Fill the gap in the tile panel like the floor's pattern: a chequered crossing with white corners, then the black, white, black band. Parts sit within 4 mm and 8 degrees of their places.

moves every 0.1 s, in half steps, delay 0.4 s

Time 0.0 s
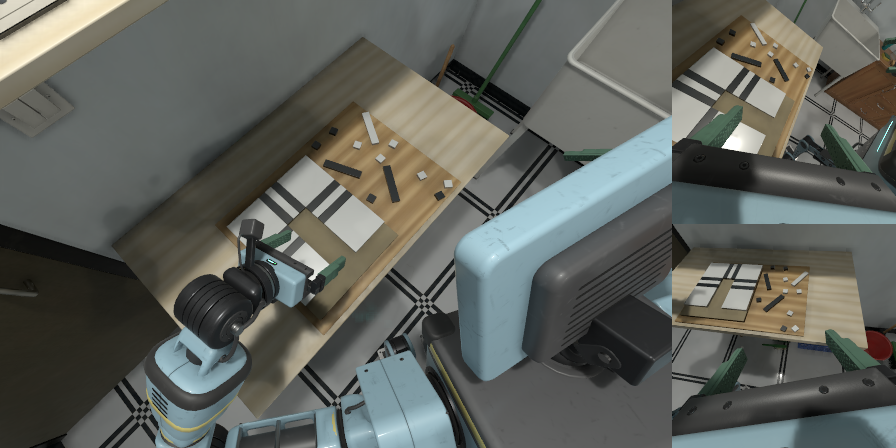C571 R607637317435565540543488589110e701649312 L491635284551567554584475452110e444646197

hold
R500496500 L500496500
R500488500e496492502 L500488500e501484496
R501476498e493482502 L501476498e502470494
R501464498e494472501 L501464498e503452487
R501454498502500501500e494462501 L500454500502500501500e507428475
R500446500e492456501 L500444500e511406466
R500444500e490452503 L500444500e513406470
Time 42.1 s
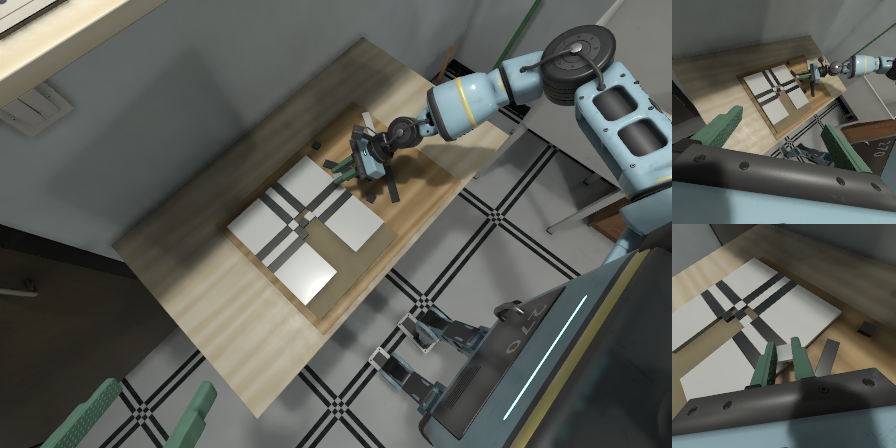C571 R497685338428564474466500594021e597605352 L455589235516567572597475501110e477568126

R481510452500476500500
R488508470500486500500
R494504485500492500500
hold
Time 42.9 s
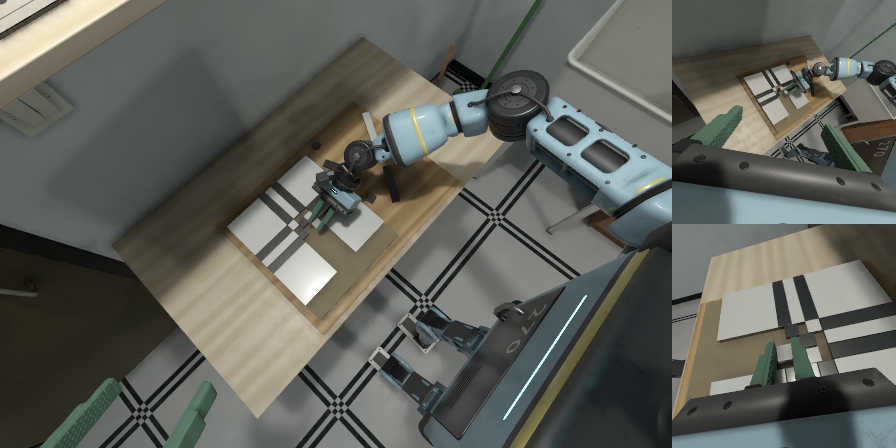C571 R486689311448564444427501568021e582616344 L455589235516567572597475501110e477568126

hold
R490506490
R482512481
R485516483
R492516494
R497516498
R496516499
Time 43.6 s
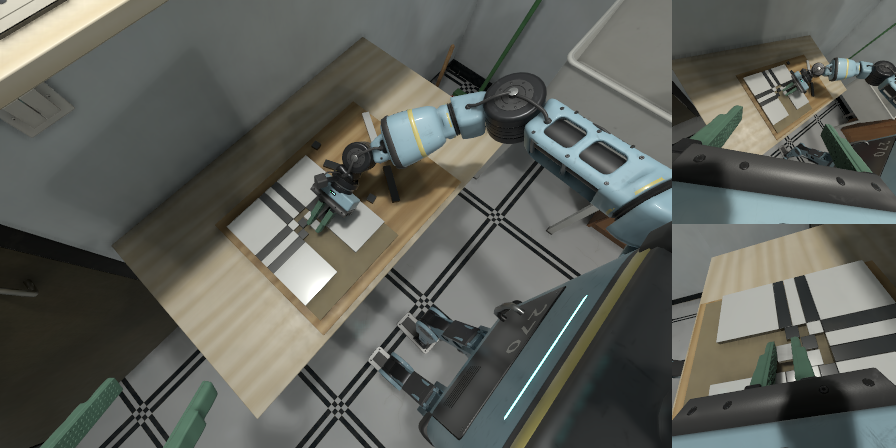C571 R485690310448564443427501568021e581616344 L456589235516567572597475501110e477568126

R491510505
R486504512
R487500510
R491500505
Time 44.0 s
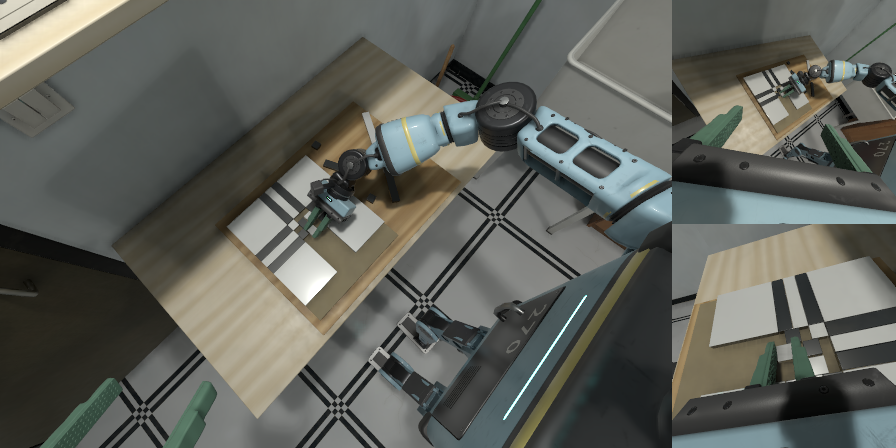C571 R483694308448564443427501568021e578620341 L455589235517567572597475501110e477568126

hold
R499502502500500500510
R499502502500500500506
R500500500
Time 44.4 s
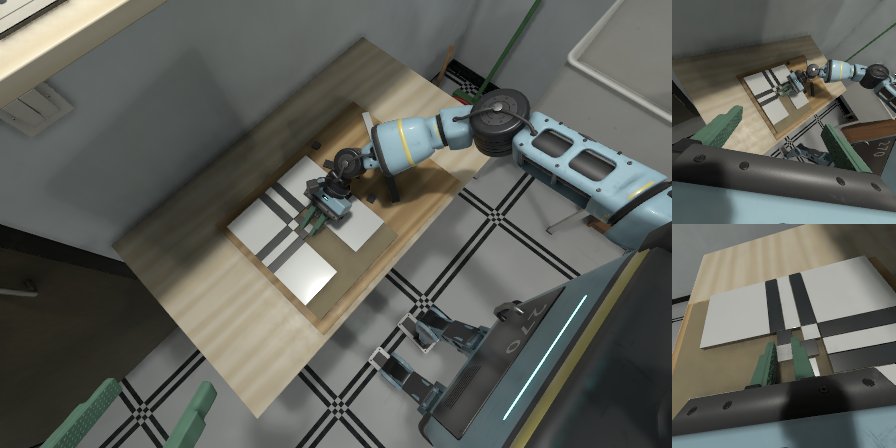C571 R481695310448564443427501568021e576621340 L455589235517567572597475501110e477568126

hold
R500496500
R500484503500502500500
R501470511500508500509
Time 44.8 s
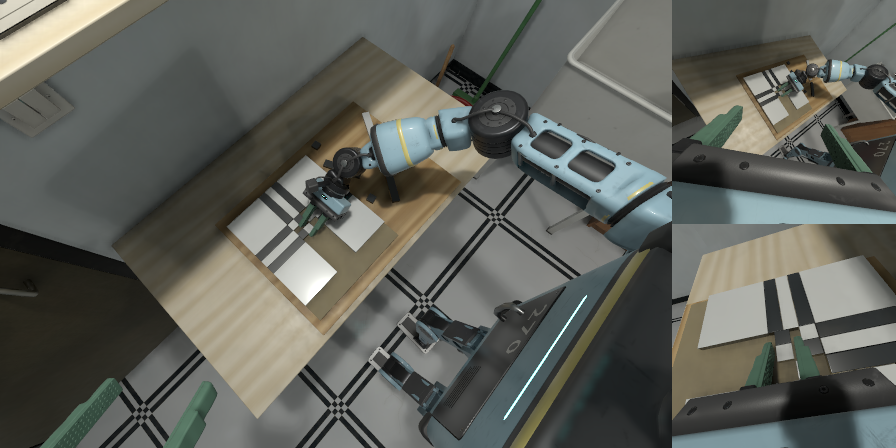C571 R480695310448564443427501568027e576621339 L455589235517567572597475501110e477568126

R503468538500524500500
R505474565500540500500
R507480582500548500500
R507480589500552500500
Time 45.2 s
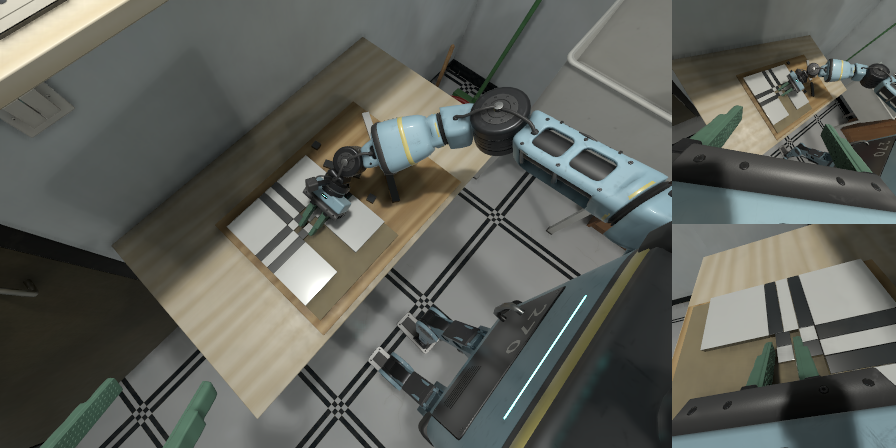C571 R480693311447564444428501569028e576620340 L455589235517567572597475501110e477568126

R506484591500556500500
R506488591500556500500
R506496591500554500500
R506502591502554501500
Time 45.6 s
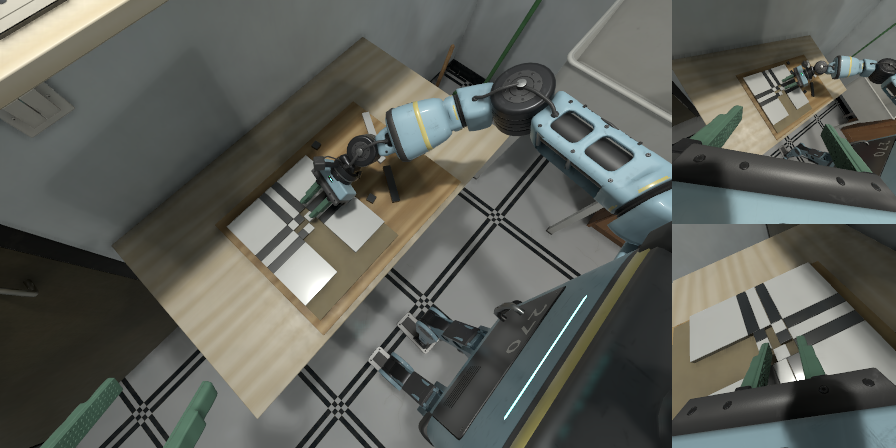C571 R481687327431564466456501590036e584610347 L455589235517567572597475501110e477568126

R507508589500556500500
R508510590500556500500e464470482
R507512589501554498500e465488480
R508516587501552498500e468502483
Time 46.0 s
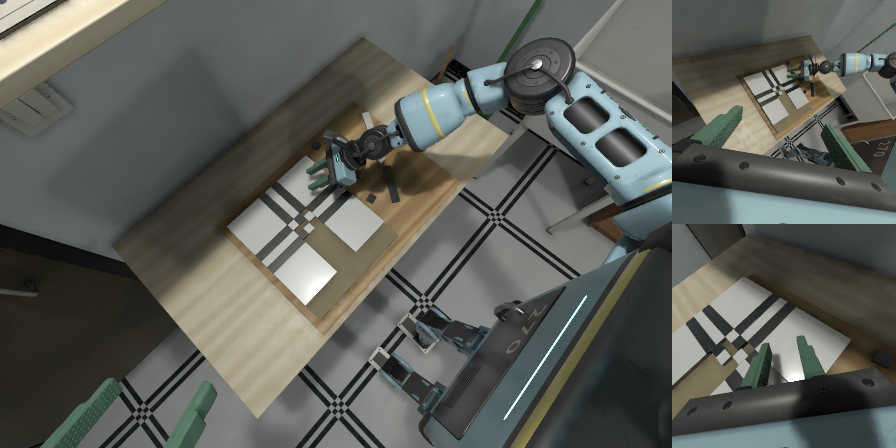C571 R483686347423564496496501600036e583600347 L455589235517567572597475501110e477568126

R507516576500548500500e471512485
R506518563500540500500e477520487
R504510546502528501500e485516491
R504508528500518500500e491514493
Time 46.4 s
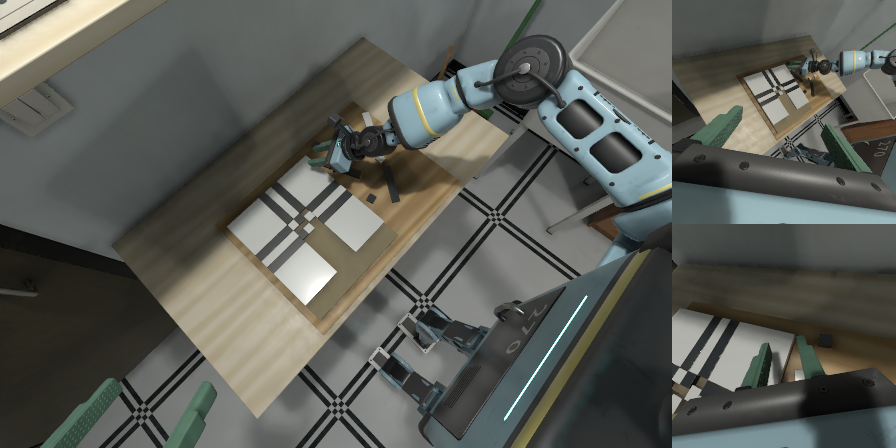C571 R484688367428564527536500593036e577597344 L455589235516567572597475501110e477568126

R503508512501510498500e497512498
Re502506501
hold
R500500500
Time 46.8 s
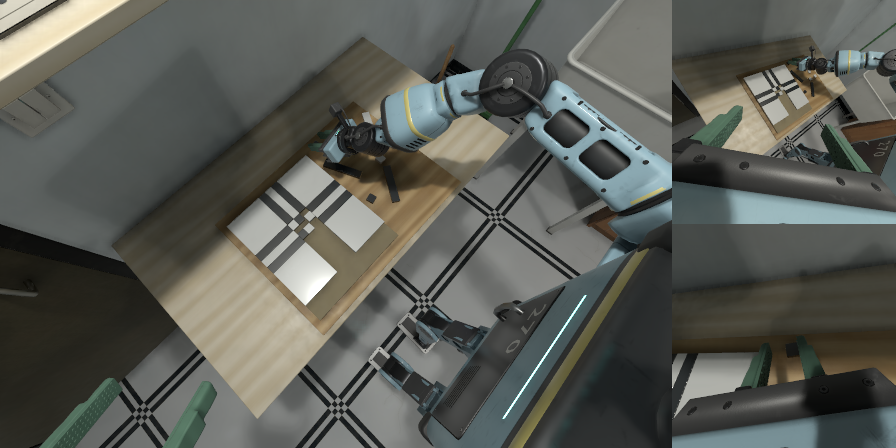C571 R486691377436564543556500583036e573600342 L455589235517567572597475501110e477568126

Re506506502
hold
hold
hold
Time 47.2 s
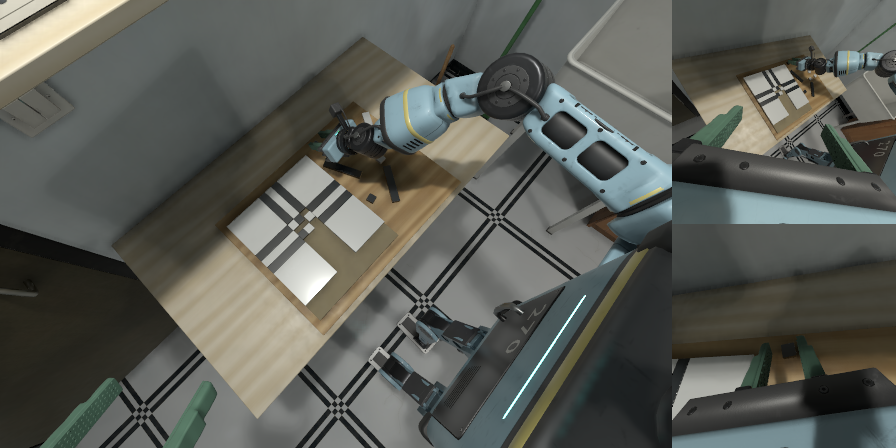C571 R485691378437564544557499582036e573601342 L455589235517567572597475501110e477568126

R496512505e502518501
R494524511e503536500
R494532511e502544497
R493526509e502540494
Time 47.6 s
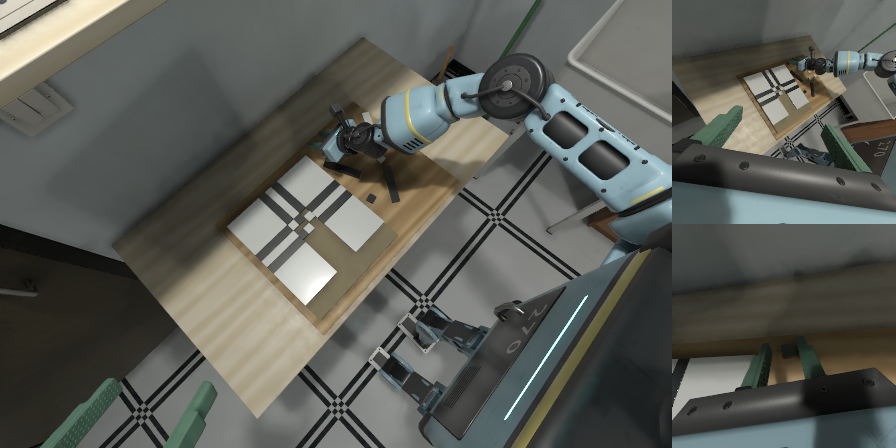C571 R485691378437564544557499582036e574602342 L455589235517567572597475501110e477568126

R495520504e501530496
R497512500500500500478e503518500
Re503508500
hold
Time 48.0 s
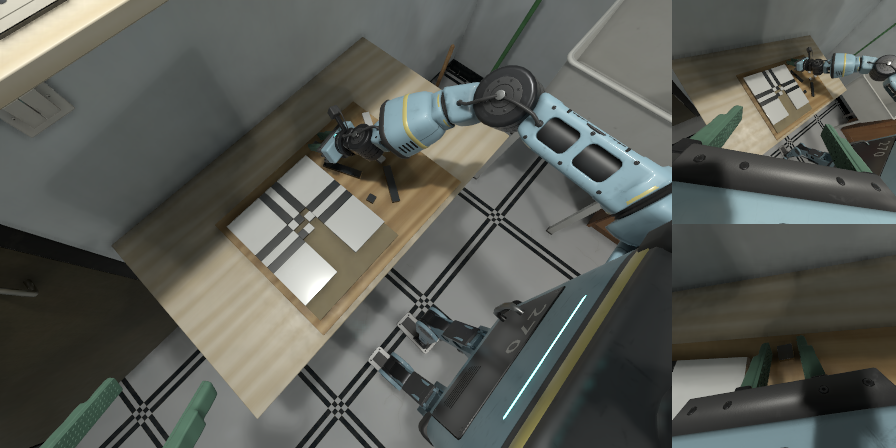C571 R484696380437564544557499582036e574608342 L455589235516567572597475501110e477568126

R499498502
R500500500
R501482498500498500492
R501466493500494500500 L500500500
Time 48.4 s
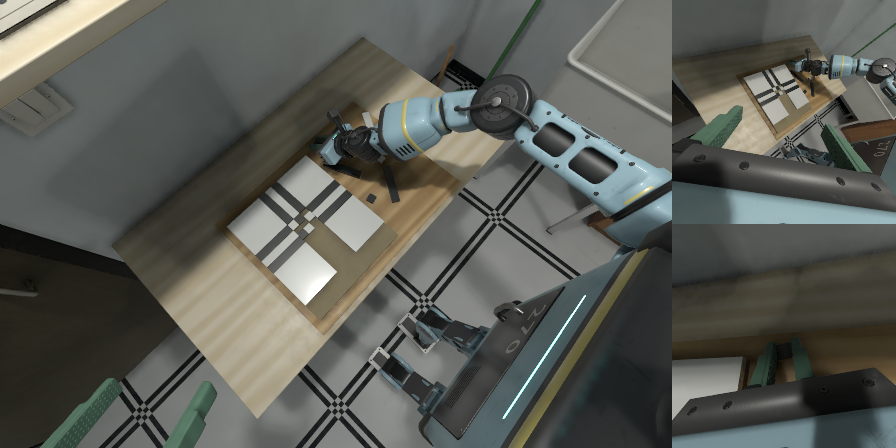C571 R484698380437564544557499582021e575612341 L455589235516567572597475501110e477568126

R502458468500480500500
R507462439498464499500
R507466419499452502500
R509474411499446502500
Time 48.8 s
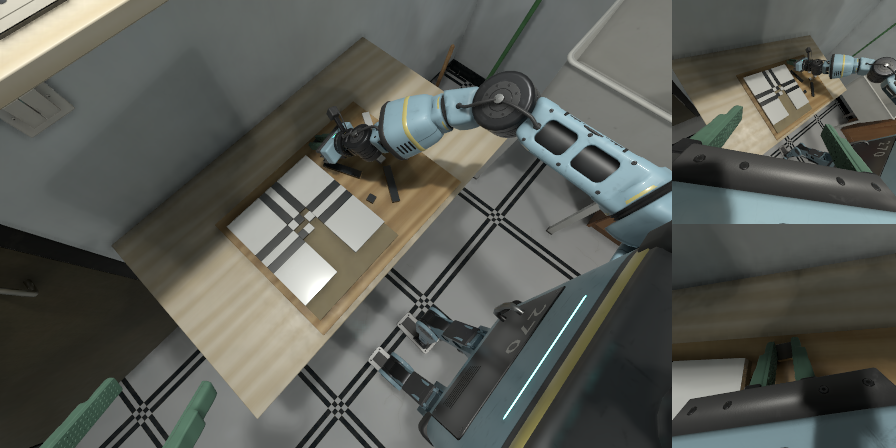C571 R484696380437564544556499583021e575611342 L455589235517567572597475501110e477568126

R508482408500444500500
R510486406500442500500
R510492406500442500500
R511498407500444500500
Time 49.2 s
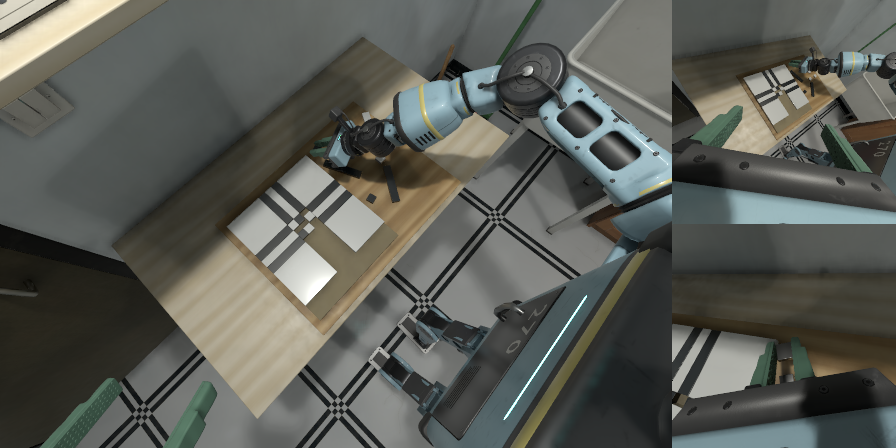C571 R485688366427564524532500595021e583603347 L455589235517567572597475501110e477568126

R511504407498444499500
R511508407498444499500
R510510409500444500500e481510492
R510514412500446500500e473512489
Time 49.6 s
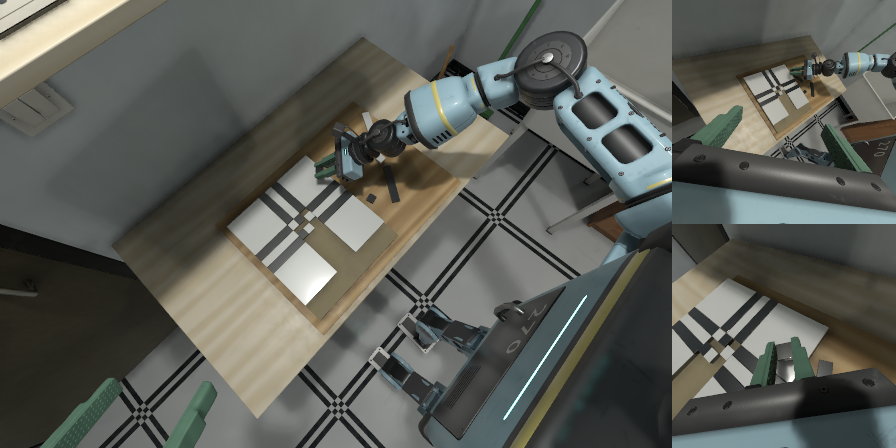C571 R487685346423564492490500599021e589601350 L455589235517567572597475501110e477568126

R510514422500452500500e471514488
R509512433500460500500e474514488
R506508454499470502500e479510488
R505506471500480500500e485508491
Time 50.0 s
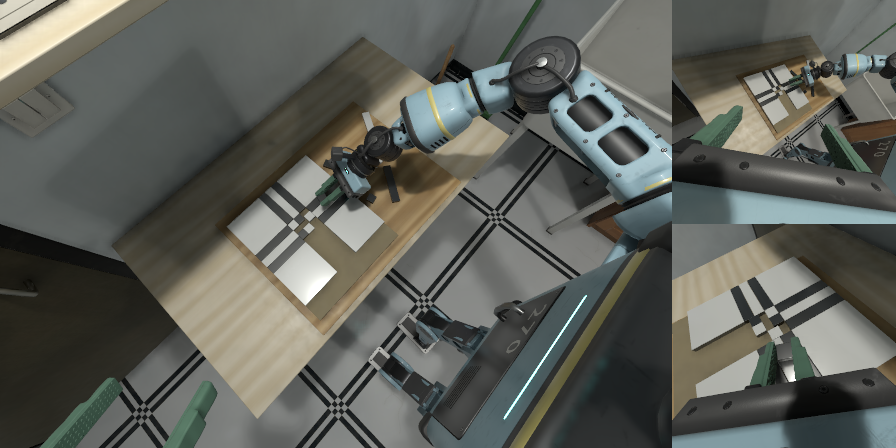C571 R490687324435564458446501584021e586603349 L455589235516567572597475501110e477568126

R504504485e494504495
R501502493500498500500e497500498
hold
hold
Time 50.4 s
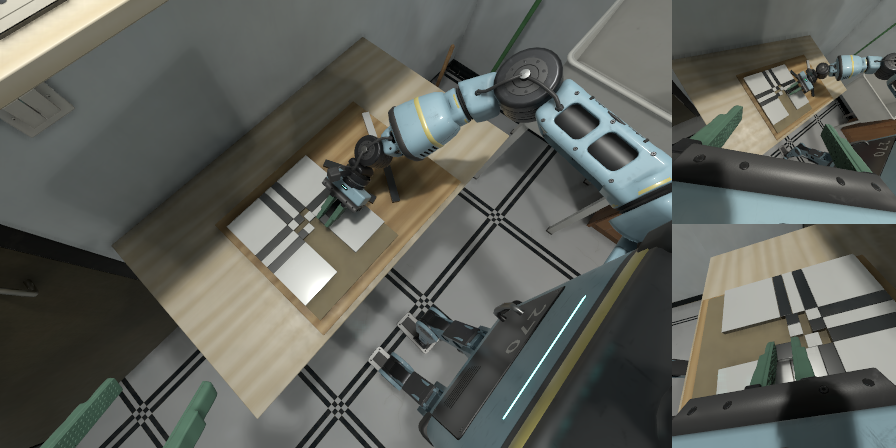C571 R492689314446563445429501570021e582605347 L455589235517567572597475501110e477568126

hold
hold
hold
R492504491
